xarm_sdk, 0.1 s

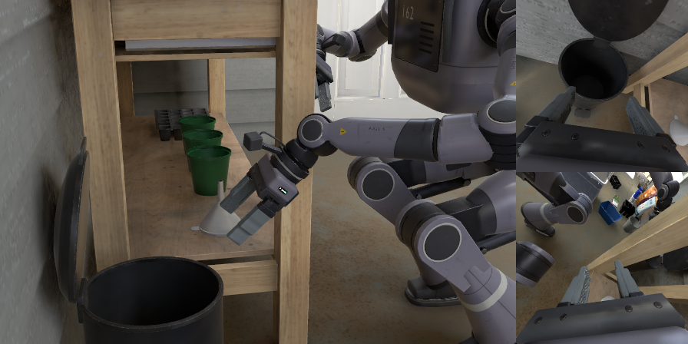R 307 -160 322, 7 76 -64, 69 43 58, 46. L 580 277 218, 68 -11 -72, -1 -99 15, 92. Camera 716 1249 641, -17 -93 -32, -98 18 0
right.set_servo_cartesian([307.3, -160.4, 322.4, 137.8, -29.9, 146.3])
right.set_gripper_position(417)
left.set_servo_cartesian([580.5, 277.1, 217.9, 168.5, -42.6, 7.4])
left.set_gripper_position(830)

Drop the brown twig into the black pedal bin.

finish()
